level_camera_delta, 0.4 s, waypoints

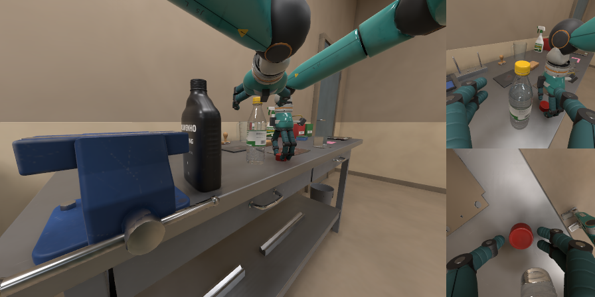R 212 114 538, 0 100 0, 12 0 -99, 51, tips 0 -34 145, 12 34 147, -12 34 146. L 102 -55 443, 12 27 95, 99 1 -13, 106, tips 0 62 145, 12 -61 147, -12 -61 147. Camera 138, 0 17 98, 100 0 0

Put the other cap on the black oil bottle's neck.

R500505500500500500488t500506500i500492500m500493500 L500500500500500500501t500500500i500500500m500500500
